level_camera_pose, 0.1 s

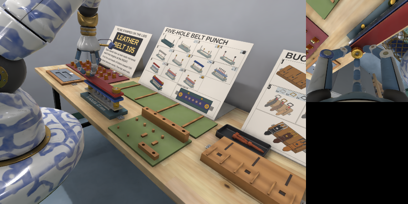R -243 269 788, -1 100 -1, -43 -1 -90, 35, tips 0 -25 147, 22 13 146, -22 13 147. Base. Camera 386, 4 44 90, 99 -10 0
R439567447499600499457499410035t500500500i500500500m500500500 B500500500

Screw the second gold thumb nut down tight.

R439567447499600500507500400027t500505500i497498500m505497500
